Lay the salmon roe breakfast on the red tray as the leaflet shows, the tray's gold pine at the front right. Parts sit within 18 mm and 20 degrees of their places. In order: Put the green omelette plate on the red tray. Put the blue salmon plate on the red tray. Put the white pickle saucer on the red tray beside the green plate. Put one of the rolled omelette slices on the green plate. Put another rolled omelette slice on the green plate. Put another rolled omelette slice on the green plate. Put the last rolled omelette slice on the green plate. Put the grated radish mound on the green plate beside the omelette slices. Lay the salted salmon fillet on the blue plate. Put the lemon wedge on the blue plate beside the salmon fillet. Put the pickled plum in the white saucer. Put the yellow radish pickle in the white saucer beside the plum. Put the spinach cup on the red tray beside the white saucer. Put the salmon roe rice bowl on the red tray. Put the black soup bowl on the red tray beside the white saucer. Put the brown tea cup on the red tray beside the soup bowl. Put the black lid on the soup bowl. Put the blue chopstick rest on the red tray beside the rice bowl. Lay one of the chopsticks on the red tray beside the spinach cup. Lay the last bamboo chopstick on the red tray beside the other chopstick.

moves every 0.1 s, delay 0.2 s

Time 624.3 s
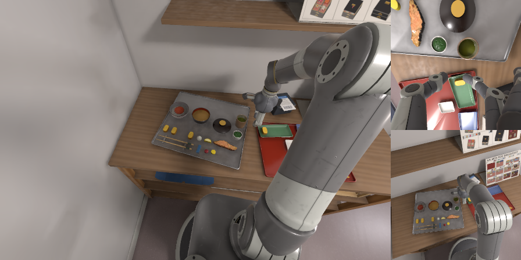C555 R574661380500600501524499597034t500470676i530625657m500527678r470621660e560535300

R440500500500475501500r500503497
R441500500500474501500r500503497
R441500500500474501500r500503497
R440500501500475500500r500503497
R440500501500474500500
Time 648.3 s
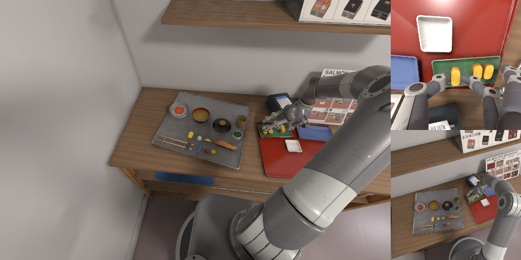C555 R619679379493600501401493508019t500477676i530606670m500520677r470605671e594552303

R499508500
R500505500
hold
hold
hold
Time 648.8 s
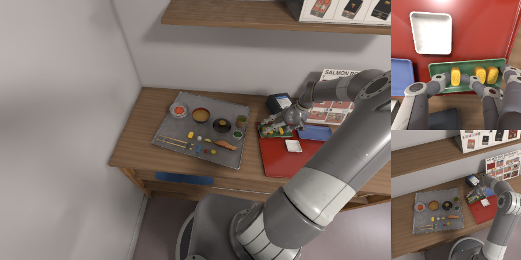C555 R619684379493600501401493508019t500477675i530606670m500520677r470605671e595555305

Rm500497500
Rt500501500m500499500
Rt500499500m500501500
Rt500497500m500502499
Rt500496500m500503500
Rt500496500m500504500
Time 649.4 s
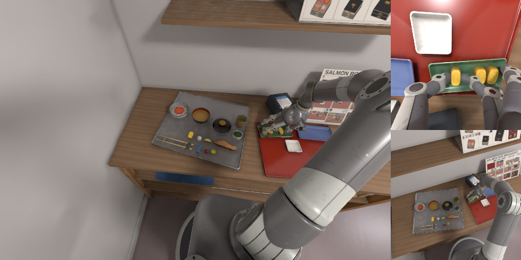C555 R619683379493600501401493508021t500477676i530606670m500521678r470605671e595555305

Rm500503500
Rt500497500
hold
Rt500498500
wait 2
R500500500500500501500
R501499500500500505500
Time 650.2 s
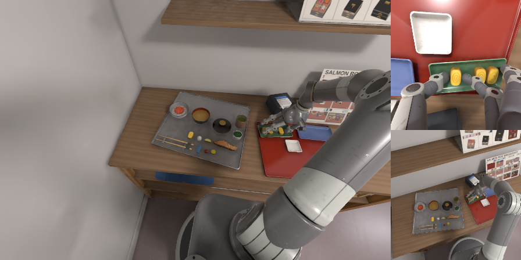C555 R619683379493600501401493508030t500471676i530606670m500525678r470605671e595555305

R502498500500500509500
R503497499501500512500i500506496r500506496
R503497499502500514500i500512492m500501500r500513491
R503497499501500514500i500512492r500514490
R502497500501500511500i500510493r500512491
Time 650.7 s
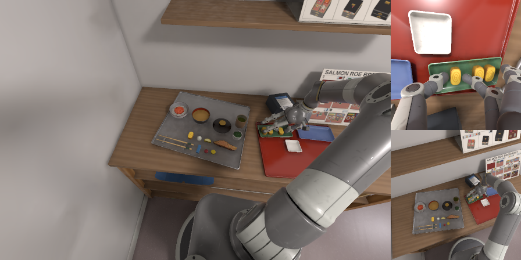C555 R620682379481598501402481508031t500471676i530606670m500525678r470606671e601558303

R498499501501500506500i500508494r500508494
R493500501i500506495r500505496
R490500501r500503498
R489500501i500502498
R489500500r500502498
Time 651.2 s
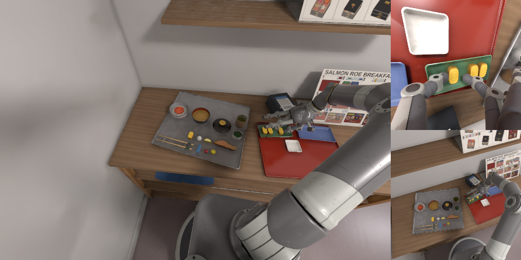C555 R619681379466594503406466507032t500471676i530622659m500526678r470624658e608563301

R489500500r500501499
R490500501
R492499501
R497496500
R501492500
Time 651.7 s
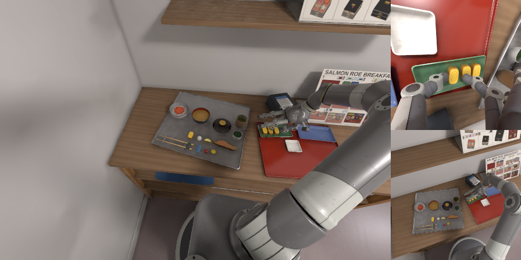C555 R613681379466594503406466508032t500471676i530624657m500526678r470624657e606561301

R502487500
R501485500
R500489500
R500494500
R500498500
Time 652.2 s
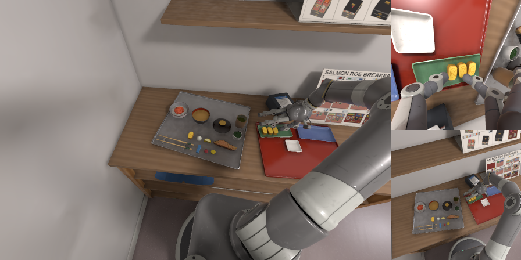C555 R612676379466594503406466508032t500471676i530624657m500526678r470624657e604559300

hold
hold
R500495500t500491500m500510500
R499489500t500490500m500511500
R495480500500502500500
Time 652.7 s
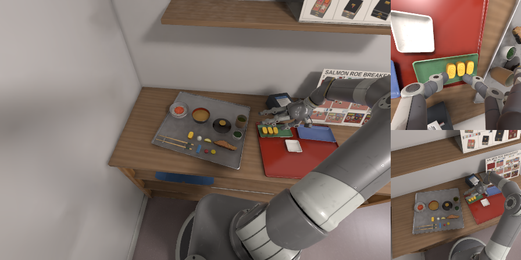C555 R612675379466594503406466508032t500471676i530624657m500526678r470624657e604558299

R488474499499505500500
R476475498499514499500
R466481497499525498500
R464488497498532498500
R466493497498536499500
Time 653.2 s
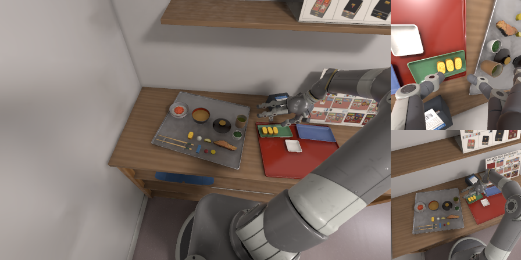C555 R604663379468594508408467523052t500461676i530624657m500537678r470624657e597550295

R467496498498538499500
R467497498497537499500
R468499498497535499500
R470500498497534499500
R472499498497532500500
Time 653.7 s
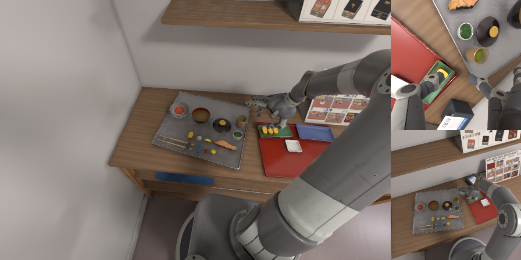C555 R586660378482596521445472579052t500461676i530624657m500537678r470624657e576534289

R473499499498530500500
R474500499498529500500
R474500499498528500500
R474500499497529501500
R474499499497529501500
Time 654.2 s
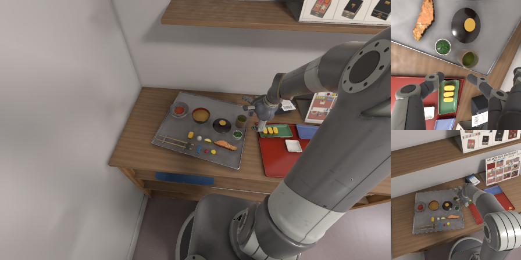C555 R571660377496597524500476597052t500461676i530624657m500537678r470624657e559529288

R474500499498530501500
R473500499498530501500
R472500499498531502500
R472500500499533502500
R471500499499534502500
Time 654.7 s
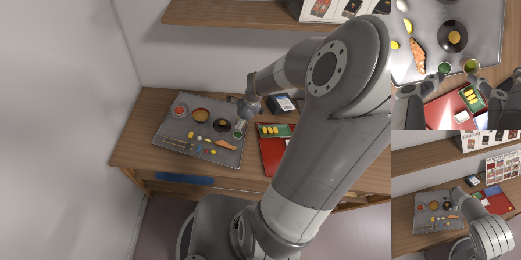C555 R556660377506598519554481582052t500461676i530624657m500537678r470624657e547528289

R468500499499536503500
R467500500499538503500
R467500499499538503500
R467500499500537503500
R468500499501537503500
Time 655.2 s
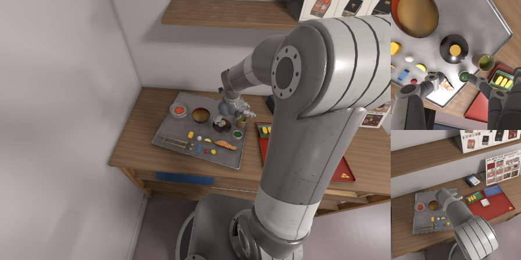C555 R539660376511599511595486527052t500461676i530624657m500537678r470624657e537529292

R468500499502538503500
R468501499502538503500
R468500499502537502500
R468500499502537502500
R467502499502538502500
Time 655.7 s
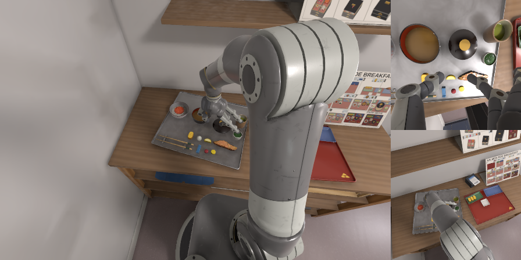C555 R521660376512599505589492456052t500461676i530624657m500537678r470624657e528532294

R468503499503538501500
R468505499503537501500
R467507499503536501500
R472512498502529500500e473511502
R479515499502518500500e465513498
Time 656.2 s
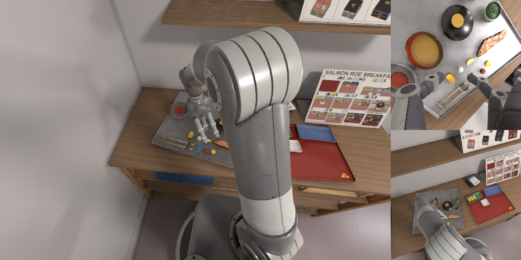C555 R503662375511599501536497407052t500461676i530624657m500537678r470624657e516535296

R483515499501512500500e460516494
R486515500501509500500e462517494
R493519500501505500500e472516498
R498520500e481513501
R501513500e488509501
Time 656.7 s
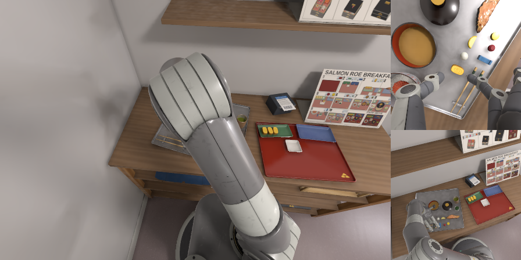C555 R492670375512599500506500400052t500461676i530624657m500537678r470624657e497543295

R501505500e494504499
R500501499
hold
hold
R500504499
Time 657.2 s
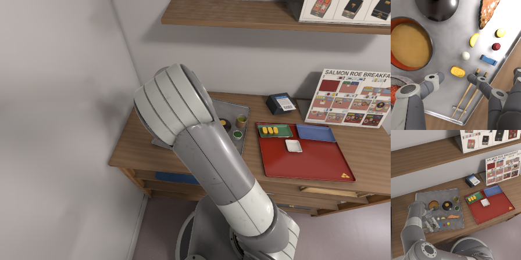C555 R492675375512599500506500400052t500461676i530624657m500537678r470624657e491548295

R500508498500499500500e493505500
R501514497500498500500e487509499
R500518497500498500500e486511500
R500516498e488511501
R501512500500499500500e490509501
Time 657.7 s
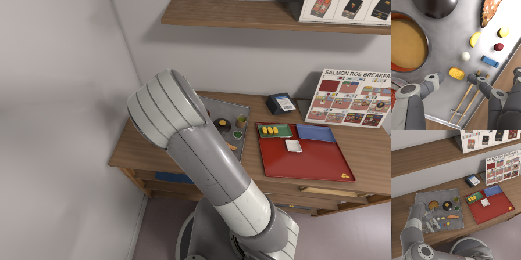C555 R492680374512599501508500400052t500461676i530624657m500537678r470624657e488550295

R501508500e492507500
R500504500e494504499
Re497502499
hold
hold
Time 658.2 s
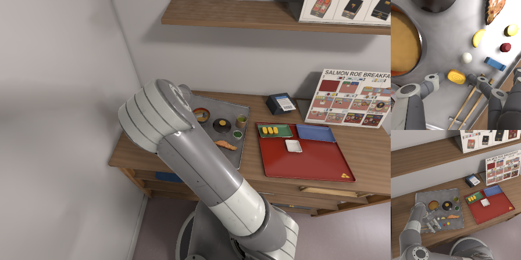C555 R492685373512599501509500400052t500461676i530624657m500537678r470624657e483555296

hold
Rt500505500m500492500
Rm500491500
Rm500496500
Rt500505500m500496500
Rt500505500
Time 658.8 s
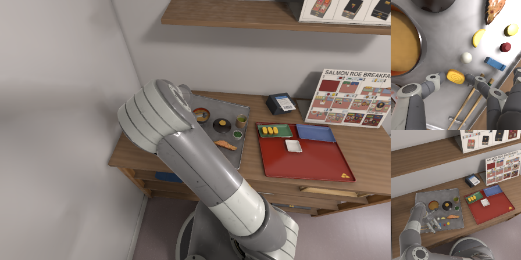C555 R492685373512599501509500400042t500465676i530624657m500530678r470624657e482555296

Rt500500501m500499500
Rt500502499i500498502m500495499r500497502
Ri500494505m500494498r500494505
Rt500504499i500493506m500493499r500493506
Ri500492506m500494499r500492506
Ri500492506m500495499r500492506
Rt500504499i500492506r500492505
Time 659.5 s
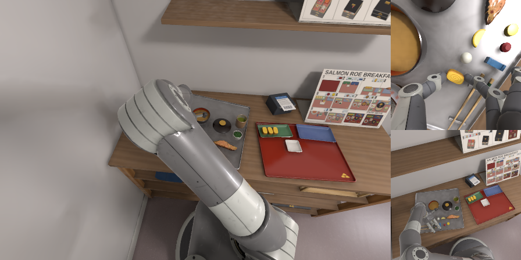C555 R492685373512599501509500400038t500467676i530620661m500528677r470620661e482555296

Ri500493505m500495499r500492505
R500497500t500504499i500493504r500493504
R500492500e498498495
R501483500e496497489
R502472500e501491486
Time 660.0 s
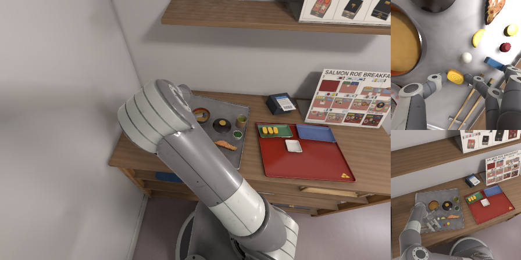C555 R492684373512599501509500400037t500468676i530608669m500528678r470608669e483555295

R509462500e511483486
R522456501500499500500
R538461502500498500500
R550472503500497500500
R559483504499496500500
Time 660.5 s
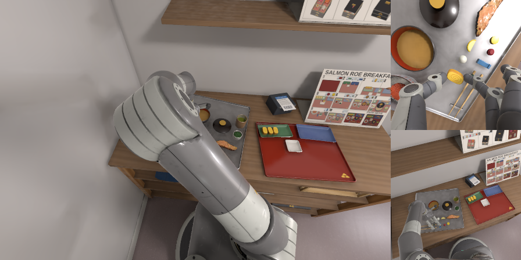C555 R497667374512599501510500400036t500468675i530606670m500527678r470606670e487547288

R562492504499496499500
R563497503500497499500
R562499503500497500500
R563500503500496500500
R563500504500496499500
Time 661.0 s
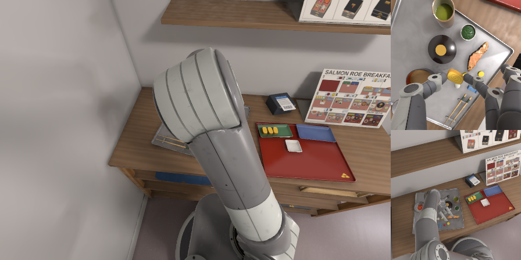C555 R529659375512599502516500401036t500468675i530606670m500527678r470606670e502539291

R562500503500497499500
R562500503501497499500
R562499504501496500500
R562499504500496500500
R562500503500497499500
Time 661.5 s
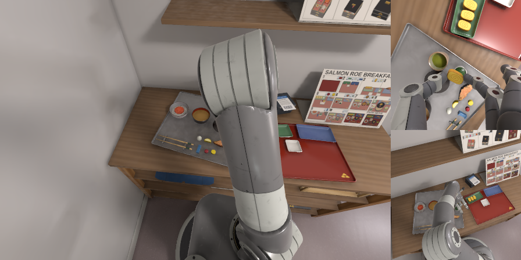C555 R564659377512599503524500403036t500468675i530606670m500527678r470606670e516538301

R562501503501497499500
R562503503501496500500
R562508503501496500500
R555517503
R543526502501498499500
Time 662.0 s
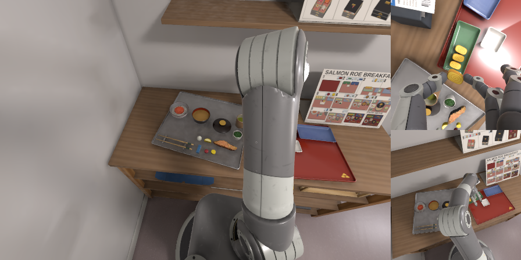C555 R599659379511599503531500405035t500468675i530606670m500527678r470606670e533542313

R528530501
R512528501
R502521500
R498511500
R498504500
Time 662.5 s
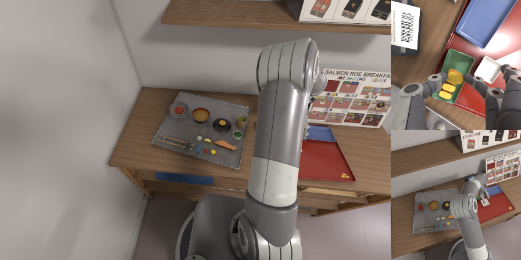C555 R619673380511599504534500406035t500468675i530606670m500527678r470606670e546552324

R499501500
hold
hold
R499505500500499500500
R499510500500498500500
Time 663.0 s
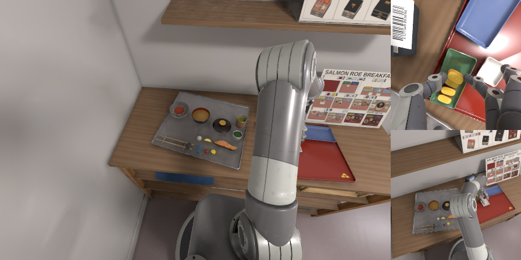C555 R619676379512599504534500406035t500468675i530606670m500527678r470606670e546553325

R499513500
R500511499
R500508499
R500505500
hold
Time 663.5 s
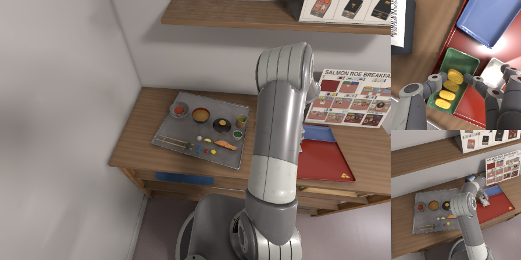C555 R619681379512599504536500407035t500468675i530606670m500527678r470606670e547555327

hold
hold
Rt500502500m500497500
Rt500499500m500499500
Rt500498500m500502500
Rt500497500m500503500
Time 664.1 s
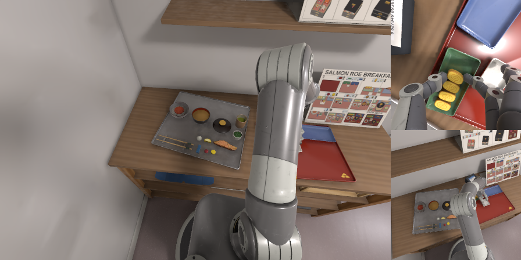C555 R619682379512599505536500407036t500468676i530606670m500527678r470606670e547555328

Rt500496500m500504500
Rt500494500i500505497m500506500r500505497
Rt500493500i500511493r500511493
Rt500493501i500514490r500515490
Rt500492501i500513491m500505500r500512492
Rt500492501m500506500r500508493
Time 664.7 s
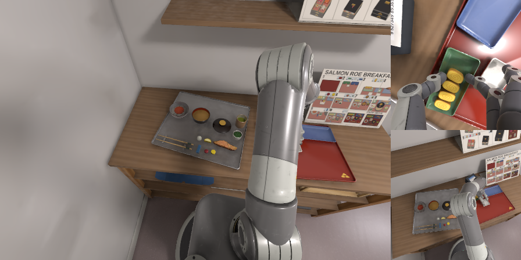C555 R619682379512599505536500407042t500466675i530610668m500531678r470610668e547555328

Rt500491502i500505496m500506501r500504496
R499501501m500506501r500503497
Rt500490502r500503497
Ri500503497m500507501r500503497
R499500501t500490501r500503497
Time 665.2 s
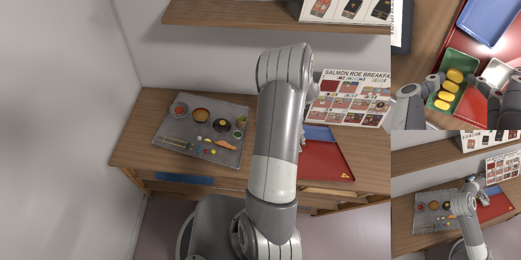C555 R619682379512599504536500407046t500464675i530623659m500533677r470620661e547555328

R499497501t500489501m500507502r500503497
R500493501m500507502r500506494
R500489501t500495501i500503497m500503501
R500489500t500506499i500501499m500494498r500506495
R500493499t500509499i500498502m500491498r500501499
